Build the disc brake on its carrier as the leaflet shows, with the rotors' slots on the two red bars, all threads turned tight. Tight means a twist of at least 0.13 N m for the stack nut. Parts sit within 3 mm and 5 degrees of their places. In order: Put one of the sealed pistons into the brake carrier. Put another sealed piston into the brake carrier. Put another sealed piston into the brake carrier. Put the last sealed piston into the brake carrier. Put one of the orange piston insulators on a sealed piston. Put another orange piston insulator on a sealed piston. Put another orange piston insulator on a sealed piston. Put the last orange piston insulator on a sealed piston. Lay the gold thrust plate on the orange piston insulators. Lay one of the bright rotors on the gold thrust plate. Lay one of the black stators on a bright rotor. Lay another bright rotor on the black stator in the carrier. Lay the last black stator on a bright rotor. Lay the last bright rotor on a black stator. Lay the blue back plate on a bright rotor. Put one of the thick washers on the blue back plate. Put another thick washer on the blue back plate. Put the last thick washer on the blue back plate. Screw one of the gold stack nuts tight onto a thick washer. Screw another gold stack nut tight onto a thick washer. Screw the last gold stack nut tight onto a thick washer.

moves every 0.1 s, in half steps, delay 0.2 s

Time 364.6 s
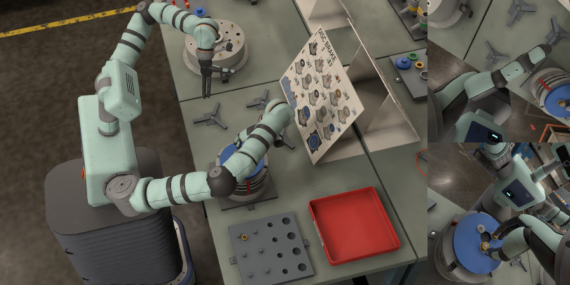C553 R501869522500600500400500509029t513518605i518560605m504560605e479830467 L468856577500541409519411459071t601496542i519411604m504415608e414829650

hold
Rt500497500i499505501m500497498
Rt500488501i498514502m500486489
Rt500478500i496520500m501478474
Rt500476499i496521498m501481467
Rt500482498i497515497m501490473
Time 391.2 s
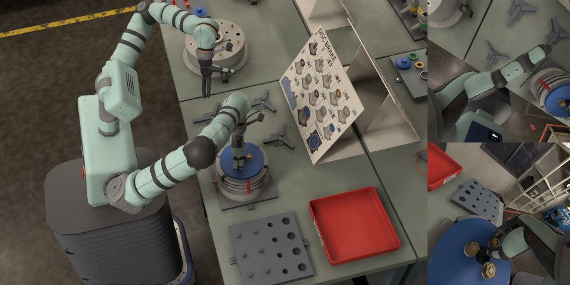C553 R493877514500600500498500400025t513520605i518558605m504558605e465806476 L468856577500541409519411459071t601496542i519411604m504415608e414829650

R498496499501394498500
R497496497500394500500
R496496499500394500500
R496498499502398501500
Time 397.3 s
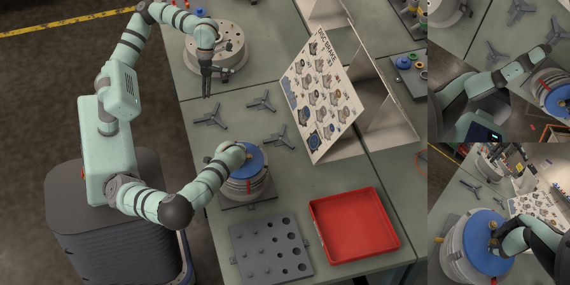C553 R492877515500600500528500596015t513525605i518552605m503554605e452811431 L468856576500541409518411459071t601496542i519411604m504415608e414829650

R497496500502390501500t500497500i500504500
R497498500502390501500m500501501
R497498500500392500500
R499498502499392502500e542500592
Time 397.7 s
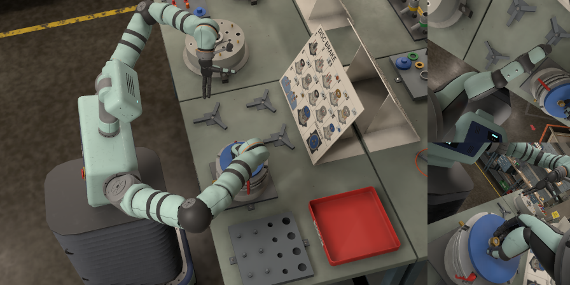C553 R492877514501600500452501588024t513521605i518558605m503557605e463820437 L468856576500542409519411459071t601496542i519411604m504415608e414829650

R499498502499392502500i500499500
R499498502497392500500
R499496502497392500500
R499496502498390499500e499472589
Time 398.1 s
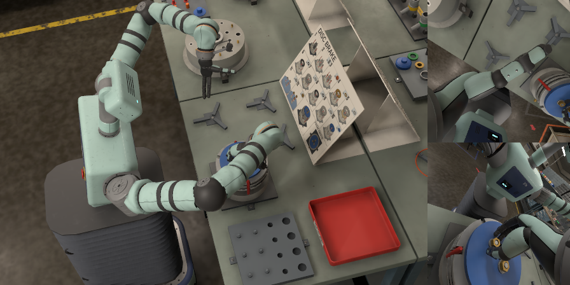C553 R493877513500600501403500525025t513520605i518559605m503558606e472821454 L468856576500542409519411459071t601496542i519411604m504415608e414829650

R497498500498390499500
R497496500497392497500
R497496500497392497500
R500496500497390497500
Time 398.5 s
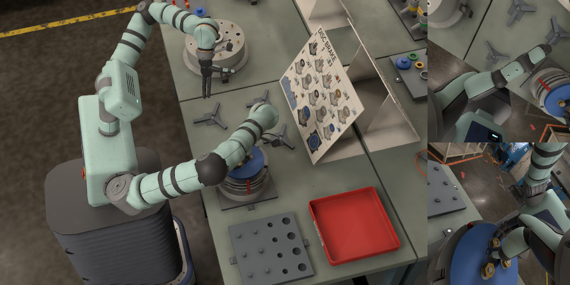C553 R493877514500600501416500445025t513520605i518558605m503558606e472815470 L468856577500541409519411459071t601496542i519411604m504415608e414829650

R500496500498390499500
R498496499498392499500
R497496497498394499500
R496496499500394500500
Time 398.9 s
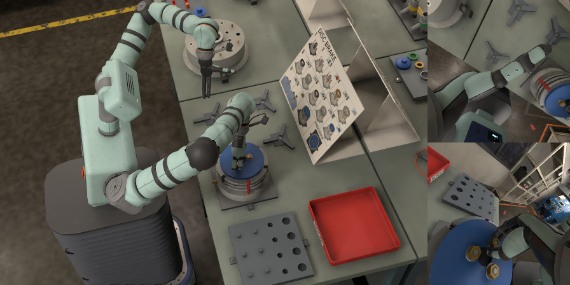C553 R493877515500600500484500401025t513520605i518558605m503558606e466807476 L468856577500541409519411459071t601496542i519411604m504415608e414829650

R497496500500394500500
R497498500500392500500
R496498499502392501500
R497496497502394501500
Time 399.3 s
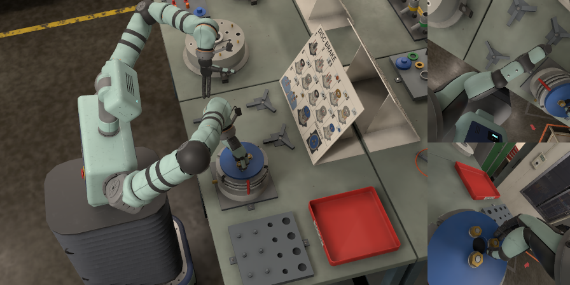C553 R493877515500600499562499421025t513520605i518558605m503558606e462802468 L468856577500541409519411459071t601496542i519411604m504415608e414829650

R497496497501402498500
R497498497503420500500
R498498496502446501500
R500498497502474501500
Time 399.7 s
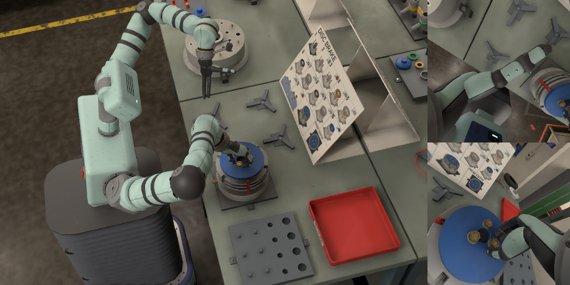C553 R492877515501600499600499491025t513520605i518558605m503558606e458805448 L468856576500541409519411459071t601496542i519411604m504415608e414829650

hold
hold
R497496500500502500500
hold
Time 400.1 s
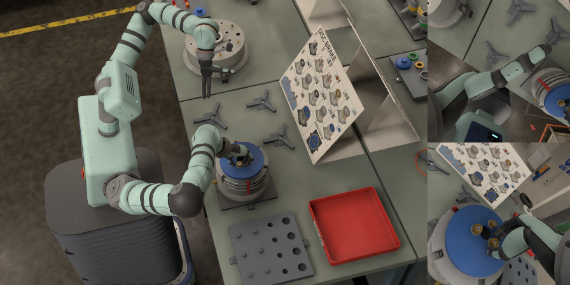C553 R492877515500600500599500517025t513520605i518558605m503558606e457808441 L468856576500541409519411459071t601496542i519411604m504415608e414829650

hold
R498498499500506500500t500502500i500498500m500498500
R500498497500512500500t500506500i500495500m500494500
R498498499500512500500i500495500
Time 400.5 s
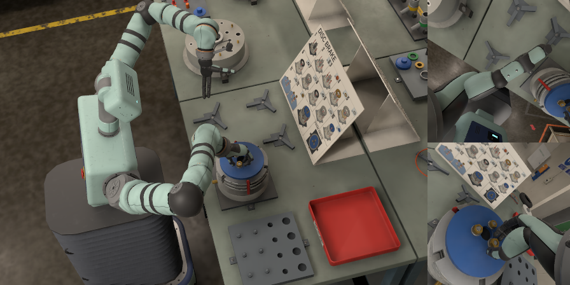C553 R492877515500600500599500516025t513520605i518558605m503558606e457808441 L468856576500541409519411459071t601496542i519411604m504415608e414829650

R497496500500508500500t500505500i500495500m500494500
R498496499500506500500t500502499i500498499m500498499
R497498497500510500500t500506498i500496499m500498499
R498498499500528500500t501510497i500495498m500498498e503484530
